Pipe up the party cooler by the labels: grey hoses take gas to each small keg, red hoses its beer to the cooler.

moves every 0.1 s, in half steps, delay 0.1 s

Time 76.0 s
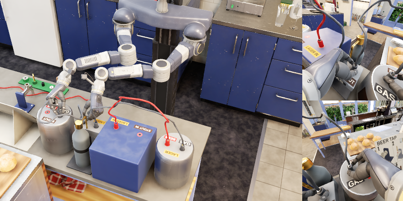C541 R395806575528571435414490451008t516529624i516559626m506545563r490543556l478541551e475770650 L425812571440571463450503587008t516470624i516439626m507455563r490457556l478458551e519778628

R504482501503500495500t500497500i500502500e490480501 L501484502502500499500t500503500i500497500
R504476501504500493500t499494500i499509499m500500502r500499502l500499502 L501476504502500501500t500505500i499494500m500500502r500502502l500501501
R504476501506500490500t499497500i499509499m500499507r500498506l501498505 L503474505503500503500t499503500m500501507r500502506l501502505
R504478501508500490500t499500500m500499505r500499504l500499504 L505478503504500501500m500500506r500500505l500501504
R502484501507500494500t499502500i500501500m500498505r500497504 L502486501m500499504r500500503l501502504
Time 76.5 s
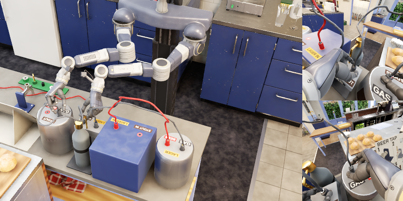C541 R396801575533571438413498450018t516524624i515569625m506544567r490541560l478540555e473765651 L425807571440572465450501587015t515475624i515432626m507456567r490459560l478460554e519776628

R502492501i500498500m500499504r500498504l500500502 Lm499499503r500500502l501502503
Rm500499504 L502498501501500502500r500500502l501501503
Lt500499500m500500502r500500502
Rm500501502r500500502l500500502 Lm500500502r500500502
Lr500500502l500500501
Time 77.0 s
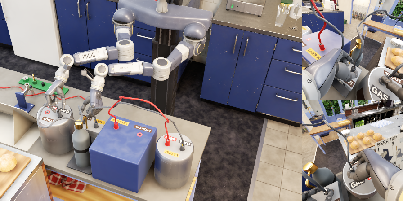C541 R396800575535572440413500450015t515526624i515568625m506542573r490539565l478540558e472764651 L425806571440572466450500587016t515474624i515432626m506455572r490459564l479461558e519776628

Rr500501501
Rm500501501r500501501l501499501 Lm500501501r500501501
hold
Lm500501501
Lm500500501
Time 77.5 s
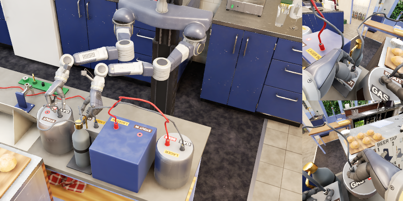C541 R396800575535572440413500450015t515525624i515568625m507544574r490540566l479539559e472764651 L425806571440572466450500587015t515474624i515432626m506456573r490460566l479461559e519776628

Lm500500501
hold
hold
R500500500t500501500i500498500 L504500501i500502500
R498502499t500504500i500495500 L506500500t500496500i500506500
R500502500i500495500 L506500498
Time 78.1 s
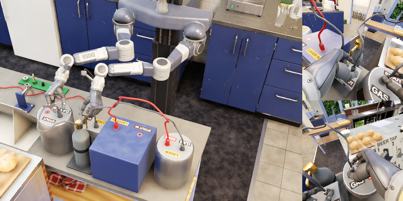C541 R396800575535572440413500450014t515526624i515567625m507544574r490540566l479539559e472765650 L425806571440572466450500587014t515474624i515433626m506456574r490460566l479461559e519776628

Rt499504500i500495500 L504500501i500506500
Rt500504500i501495500 Lt500497500i501506500
Rt500504500i501495500 Lt500497501i501506500
Rt500504500i501495500 Lt500497500i501506500
Rt500504500i501495500 Lt500495500i500502500
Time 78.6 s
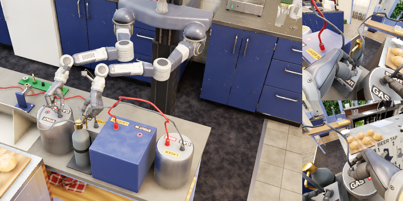C541 R396801575535572440413500450005t515532624i516560626m506544574r490540566l479539559e472765650 L425807571440572466450500587005t515469624i516441626m506456574r490460566l479461559e519776628

Rt500504500i500499500 Lt500495500
Rt500504500 Lt500497500i500500499
R502500501t500504499i500493498 L502500501t500495498i501511497m500500499
R502500501t501511496i502484494m500500497r500500497l500501498 Lt501489496i503518494m500500497r500500497l501499498
Rt502520492i504476491l501500497 Lt501483493i504523491
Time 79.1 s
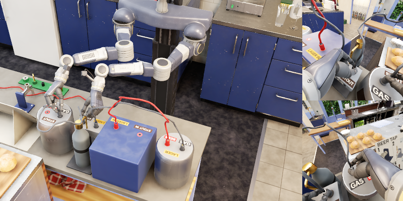C541 R396801575534572440413500450000t515536625i516557626m506544574r490540566l479539559e472765650 L425807571440572466450500587000t515465624i516444626m506456574r490460566l479461559e519776628

Rt502521491i504477490m500500497r500500497l501500497 Lt501484494i503518493m500500497r500500497l501500497
Rt502521492m500500497r500500497l501500498 Lt500490497i501511496m500500497r500500497l500500498
Ri503477490m500500497l500500498 Li502511496m500500497l500500498
R502500506m500500497r500500497l500500498 L502502506t501487496i503514495m500500497r500500497l500500498
R502512506m500500497l500500498 L502514506i503515495m500500497l500499498
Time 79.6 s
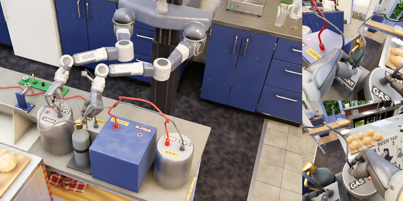C541 R396801575535572440413500450000t516536624i517555626m507544569r491540561l479539555e472765650 L425807571440572466450500587000t515466624i516445626m506456568r490460561l479461555e519776628

R499546502m500500497r499500497l500501498 L499544502i502514495m500500497r500499497l500499498
R496568499e488534495 L496568499499500498500t500485495i501516494m500500497l500499498
R496564499m500500497r500501498l500501498e493522498 L496566499t499482494i501518492m500500497l500499498
R497556495e498516499 Lm500499498r500499499
R496554491e502518499 L491556496t497488496i501512495m500499500r499498499
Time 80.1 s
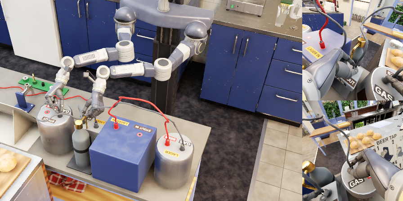C541 R395803576533570437413497451000t519536624i518555626m507544564r490540558l479540552e470767650 L426809571438569463450502587000t519466624i517446626m506456564r490459557l478459552e519779628

R497554488m500501499r499501499l500501499 L490556494t497491498i500509497m500500502r499499501l500500501
L488556493t497492498m500501504r500500503l501501503
R503544489 L486546495m500501504
R506514492r500502499 L492516500
R509492494 L497494503i501509497m500500502r500500502l500500501
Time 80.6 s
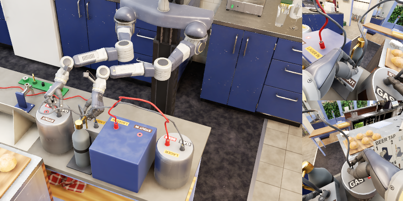C541 R394803577533571437413498451000t519536624i517556626m507545563r490542557l478541551e470767650 L426809571439570463450502587000t518466624i517445626m506456568r490458560l479460554e519778628

R509490496 L499492504
Lt500491498i502510497l500500501
Lt501490497i502512496
Lt501489496i502513495m500500499r500500499
Lt501488496i503515494l500500499
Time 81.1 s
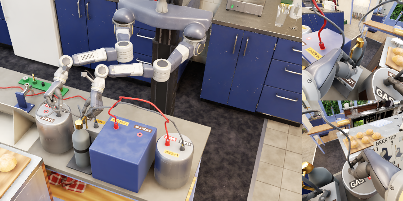C541 R394802576534572440413500451000t516536624i516555626m507545563r490543556l478541551e471766650 L425808571440572465450501587000t515465624i516444626m506456569r490458561l478460555e519777628

Lt501486496i503516494m500500498r500500498
R510494499t502517494i503481492m500500501r500500501l500500501 L501494504t501490497i502512496m500500499r500500499
R514494498t501501498i500498497m500500502r500498503l501499503 Lt500502499i499498499m500500503r500500502l501500502
R511492503t501483501i499518500m500500506r500497506l501498507 L510490508t499517500i498481499m500500506r500500504l500500502
R504488515t501476501i499523500m500499506r500499505l500499505 L527486516t500521500i498476499m500500506
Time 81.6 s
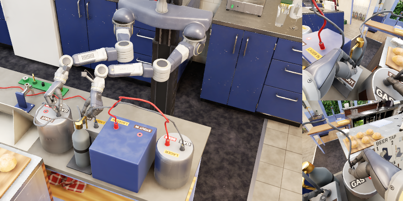C541 R395802576535572440413500451000t514537623i516557625m507545564r490542558l479541553e472765650 L425808572440572465451501587002t515466624i516442626m506456569r490459561l479460556e520777628

R492486531t500478501i499524500r500500503l500499503e492488502 L549484520501500498500t500518500i499479499l500500502e543488468
R484486541501498502500t500489500i500510499m500500505r500500502l500500502e486484502 L563482527502502493500i500491500r500500502
R483486552503496503500t500497500m500499505r500500502 L575480526502506485500t500503500i500498500l500500502
R488486563506492509500r500500502l500500502 L589476524504510476500r500501501
R494486572509488512500r500500502 L599474521504512468500r500501501
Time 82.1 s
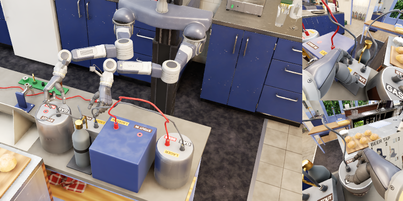C541 R392799586534574442414499449034t515513625i515581625m507543574r490541564l478540558e471762651 L441803578445577468454503589034t515487624i515419625m506456574r490459565l478460558e536773619

R498486579510484516500e494488502 L603472522505512465500l501501501e569464480
R501486582513482517500l501500500e495486503 L603474522505512464500e568460484
R501488582513482517500e492490502 L603476520505514464500e565466489
R501490582513482517500e492494502 L602480518505514464500e566470493
R505492581513480517500e492494500 L603484514505514464500e568470499
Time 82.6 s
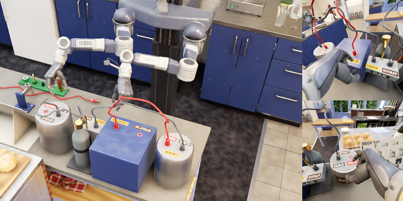C541 R391796609530584455424492436033t515513625i515581625m507543574r490541565l479539559e470758652 L469797584469592477468513594034t515487624i515419625m506456574r490460566l479461560e555763615

R511498580513480517500e496500499 L606494509505512465500e570478500
R519504578513482517500e502504499 L607502505505512465500e573484501
R526514574515482517500e510508497 L604510501506512467500e572488506
R533522570515480517500e516514498 L602518496504512470500e575490509
R540532564513482517500e526520497 L601526492502512470500
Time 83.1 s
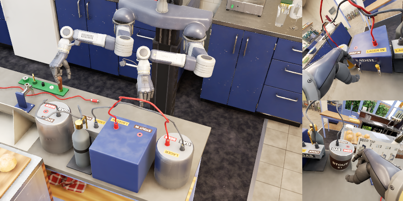C541 R395797631521593471438489422033t515513625i515581625m507543574r490541565l479539559e472759652 L499797586497599483484516597034t515487624i515419625m506456574r490460566l479461560e576758616

R546538558513482517500 L598530488502510470500
R551542553512482515500 L598532486504510470500
R552548546512484513500 L598534486505510472500
R553550542510486514500 L598534486503510472500e570520523
R554550541510486514500 L598534486503510472500e562524525
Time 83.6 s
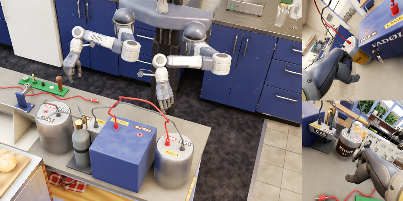C541 R406808645510598483452490413033t515513625i515581625m507543574r490541565l479539559e480767651 L525806583521597486497515599034t515487624i515419625m506456574r490460566l479461560e592759620

R554552541512486513500 L596534489503510472500e565530528
R550554541512484513500 L596534489503510472500e563522533
R547558537510484514500e550542518 L596534489503510472500e558504538
R544564534510486514500e554544525 L596534489503512472500e554508541
R534570528512486513500e549550528 L596534487503510472500
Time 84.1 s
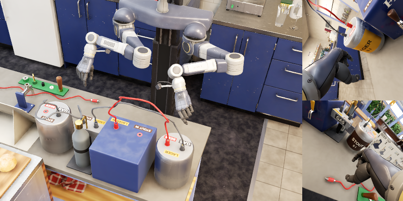C541 R420823656498600493466493406033t515513625i515581625m507543574r490541565l479539559e495778655 L553815579544589485511511599034t515487624i515419625m506456574r490460566l479461560e610764630

R524574521510486514500e543554530 L596534489503510472500
R514574513509488512500e535552530 L594532487501510473500
R506570507509490510500e526544526 L588532489502510475500
R501558502506492507500e518536520 L575528493503508479500
R500542500503494505500e510524516 L557518495502506483500
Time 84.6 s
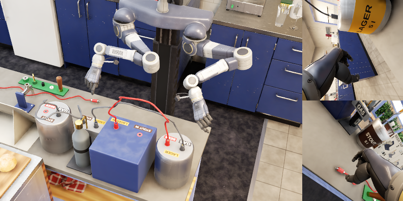C541 R426845661485599502480499402033t515513625i515581625m507543574r490541565l479539559e507794664 L583825575565574483523502597034t515487624i515419625m506456574r490460566l479461560e624765644

R501524502501496504500 L532510498501504489500
R499510502 L511502501
L501498502
hold
hold
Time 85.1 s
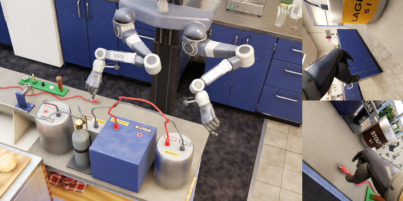C541 R426849660483598503482500402033t515513625i515581625m507543574r490541565l479539559e508796665 L590827574570569482526500597034t515487624i515419625m506456574r490460566l479461560e625764646

hold
hold
R499500502 L497498503
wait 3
R497518503t500505500i500495501
R497534503
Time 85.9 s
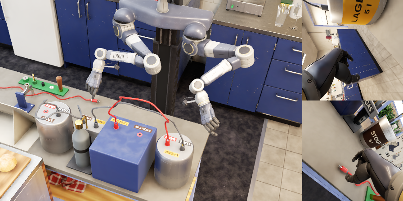C541 R426850660483598503482500402033t515514625i515580625m507543574r490541565l479539559e508797665 L589827574569570482526500597034t515487624i515419625m506456574r490460566l479461560e625764645

R497540503t500505500i500495500
R497540503500498500500t500504500i500494500
R499532504t500504500i500494500e496510501
R499524504t500504500i500495500
R499514502t500505500i500494500
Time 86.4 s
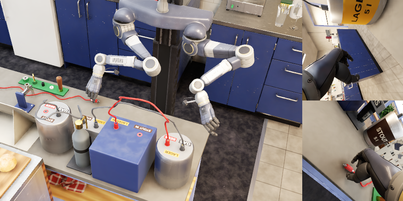C541 R426860661483598503483500402022t515520625i516572626m507543574r490541565l479539559e507801666 L589827574569570482526500597034t515487624i515419625m506456574r490460566l479461560e625764645

R499508502t500505500i500494500
Rt500505500i500494500
Rt500505500i500494500
Rt500506500i500494500
Rt500505500i501493500
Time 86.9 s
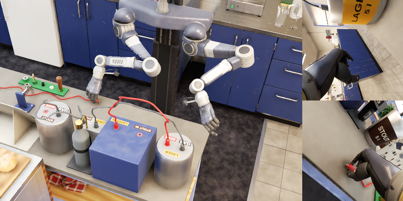C541 R426862661483598503483500402011t515528625i516563626m507543574r490541565l479539559e507802667 L589827574569570482526500597034t515487624i515419625m506456574r490460566l479461560e625764646

Rt500501499i500497499
Rt501513496i502486495m500500499r500500499l500500499
Rt502526490i504475488m500500497r500500497l500500497
Rt504535485i507468484
Rm500500497r500500497l501500497
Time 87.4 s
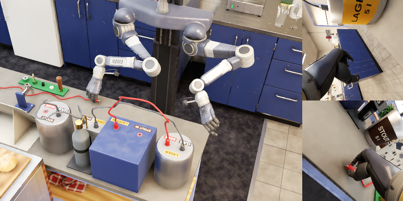C541 R425862661483598503483500402005t515531624i518558625m507543572r490541563l479539557e507802667 L589827574569570482526500597034t515487624i515419625m506456574r490460566l479461560e625764646

Ri505469483m500500497r500500497
Rm500500497l501501498
Rm500500497r500500497l500500498
hold
Ri506469484m500500497r500501497l500500498e510532522
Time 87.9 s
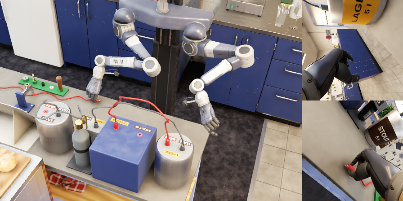C541 R425862661483598503483500402005t514531624i516558625m507543568r490540559l479540554e507802667 L589827574569570482526500597034t515487624i515419625m506456574r490460566l479461560e625764646

Re517564547
Rm500500497l500501498e515574558
Re508572562
Rt506533485m500501498r499501499l500501499e502570564
Re497566565
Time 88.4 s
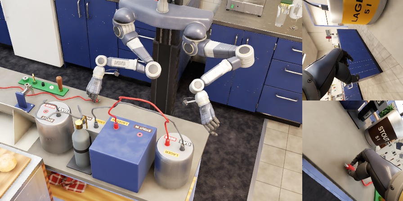C541 R425862661483598503483500402005t515531624i516558625m507544564r490542557l478541551e510821682 L589827574569570482526500597034t515487624i515419625m506456574r490460566l479461560e625764645

Re489564567
Re483560569
Re477556570
Re473552571
Re469546570
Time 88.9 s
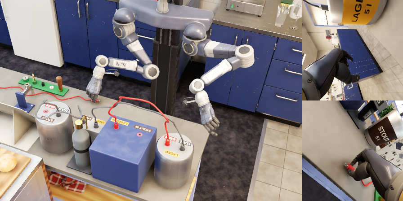C541 R425862661483598503483500402005t515532624i516558626m507544563r490542556l478541551e506834697 L589827574569570482526500597034t515487624i515419625m506456574r490460566l479461560e625764645

Re464540567
Re461534564
R500498500e459530556
R497484488e446528539 L502498501
R497470474500502500500e434528524 L506498500
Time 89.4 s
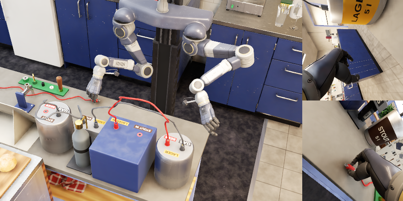C541 R425860659483598503483500402005t515532624i516558626m507544563r490542556l478541551e493847717 L589827574569570482526500597034t515487624i515419625m506456574r490460566l479461560e625764646

R512476458500508500500e447518512 L510498497
R528486441500512500500e471510501 L514498496
R540494433498514501500e494500487 L515498496
R549500433498514501500e524490473 L517498495
R559500435498512499500 L521498494
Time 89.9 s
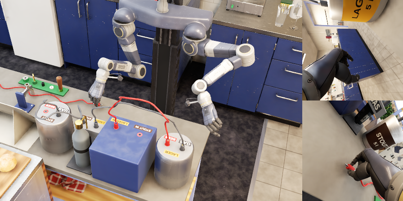C541 R434857643483598505472500404005t515532624i516558626m507544563r490542556l478541551e488848716 L593827573570570482526500597034t515487624i515419625m506456574r490460566l479461560e627764648

R565498441498508501500 L523498494
R573500448500504500500 L525498493
R576500453 L527498493
R582498458e538482496 L527498491
R585498461498498501500e537482498 L528498490
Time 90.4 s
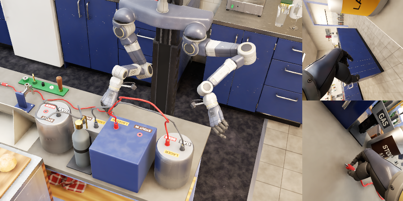C541 R454857629484598506468501405005t515532624i516558626m507544563r490542556l478541551e498843712 L601827570569570482526500597034t515487624i515419625m506456574r490460566l479461560e629764652

R588498464498496501500e533482500 L531498492
R590500466500494500500e532482496 L529496492498502501500
R590498466500494500500e531480494 L528496490
R588498466e531478492 L528498490
R588498466499496498500e530476488 L530498490
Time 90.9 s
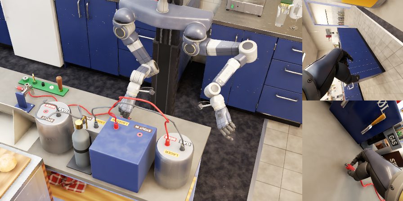C541 R480857618483598505472500404005t515532624i516558626m507544563r490542556l478541551e507838711 L610827566569570481527500596034t515487624i515419625m506456574r490460566l479461560e631764656

R588498466499494498500e529474486 L530498490
R588498464498494501500e529474484 L528498490
R588498466498494501500e528472480 L529498492
R588498466499496498500t506533485m500501499r500501499l500501500 L529498492
R588498466499496498500 L525498493
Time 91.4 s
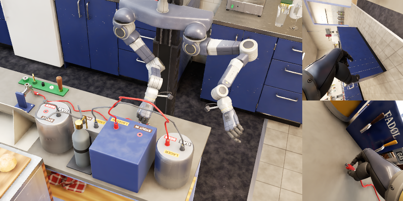C541 R502857609483598504476500403005t515532624i516558626m507545563r490542556l478541551e514832707 L617827563569570481526500596034t515487624i515419625m506456574r490460566l479461560e632764658

R588498466500494500500 L523498494
R590498466 L521498494
R588498466498496499500e522458465 L517498495
R584500467498494499500 L515498496
R575508472 L514498496
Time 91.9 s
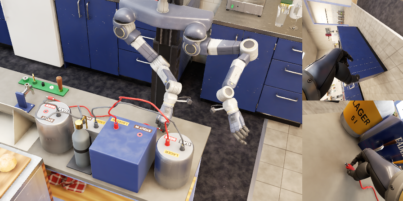C541 R530857598483598503481500402005t517532624i516558626m507545562r490543556l478542551e521820697 L624827561569570481527500596034t515487624i515419625m506456574r490460566l479461560e633764660

R562516477 L510498497
R546520486 L508496500e498492499
R531518492 L506496500e497494497
R515510496
L499498502
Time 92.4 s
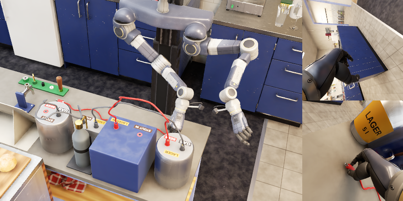C541 R542861594483598503481500402005t517532624i516558626m507545562r490543556l478542551e521815690 L626827560569570481527500596034t515487624i515419625m506456574r490460566l479461560e633763660

hold
hold
Rt502525491i504475489
R499494502t501509498i501491497
R491478506t500499500i500501500
R480460511t500498500i500502500
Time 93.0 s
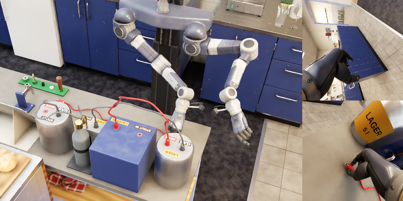C541 R541860594483599503482500402008t517530625i516560626m507545562r490543556l478542551e521815690 L626827560569570481527500596034t515487624i515419625m506456574r490460566l479461560e633763660

R463450518501500502500t500497500i500503500
R448448522501502504500t500497500i500503500e510504520
R428462532502504508500t499490500i499512500m500499505r500498504l501498503e505514526
R411478538503504510500t498485500i499518500m500498507r500499504l500499503e495528528
R406486542505504511500m499500506r500498507l500499504e488532526
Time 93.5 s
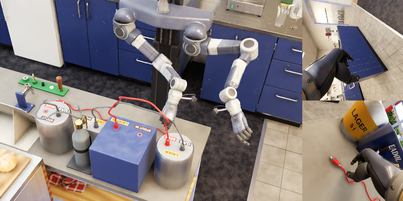C541 R525849600479598504480500402024t516520625i515573626m507544567r490541559l478541553e522819698 L626827560569570481527500596034t515487624i515419625m506456574r490460566l479461560e633763660

R404488542505504511500m499500506e485530523
R404488542503504512500t500498500m500500505r500500504l501498504e485528521
R404486542503502512500m500499504r500500502 L497498503
R402486543505504511500r500500502l501499503 L486500508
R403488540505504511500 L471504514
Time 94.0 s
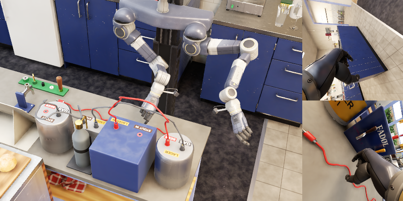C541 R497845612469595508476501403034t515513625i515580626m506543574r490540565l479539558e517828704 L625828561569570481527500596034t515487624i515419625m506456574r490460566l479461560e633764660

R403488540503504512500r500500501e480522510 L456508520499498498500
R402488543503504512500e482520509 L441510526
R404490542505504511500e479520506 L432512531500498500500
R404490542505504511500e476520502 L426512532500496500500
R403490540503504512500e475520500 L424514533
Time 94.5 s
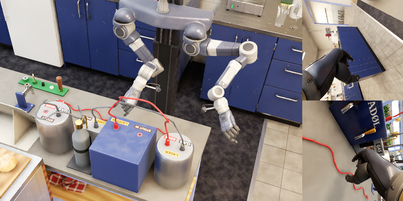C541 R473843621461591512473502404034t515513625i515580626m506543574r490540566l479539559e512833706 L611830566570569482525501597034t515487624i515419625m506456574r490460566l479461560e632766656

R401492541503504512500e473520499 L424514533500498500500
R401496541503504512500e470520498 L424514535500496500500
R403498540504504514500e469520500 L424514535
R403500538504504514500e468518496 L424514533502498499500
R401502539503504512500e467516494 L424514533502496499500
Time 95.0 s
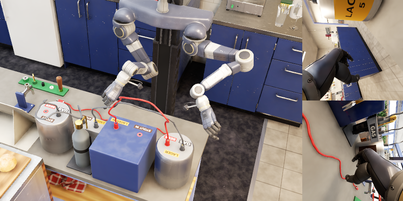C541 R442841633450585517469501405034t515513625i515580626m506543574r490540566l479539559e502840706 L588835576570569484522500597034t515487624i515419625m506456574r490460566l479461560e624772642

R401504539503504512500 L424514533
R403504538503504512500 L424514533500498500500e449524447
R403504538503504512500 L424514535500498500500e441524447
R401504539503504512500 L426514534500496500500e437530450
R401506539503504512500 L426516532e432534454
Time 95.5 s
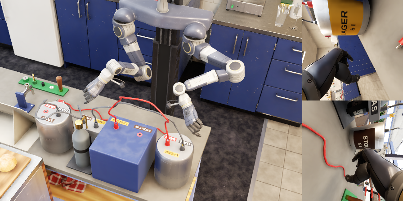C541 R414842643442578522465501406034t515513625i515580626m506543574r490540566l479539559e493844704 L567840584571569486519500598034t515487624i515419625m506456574r490460566l479461560e610780628

R403506538503504512500 L424518533502498499500e427536457
R403506538504504514500 L426520532e426538464
R403508538503504512500 L429524529500498500500e428536470
R408516537503502510500 L437528527e432534477
R418524532502502508500 L446528523e440532485
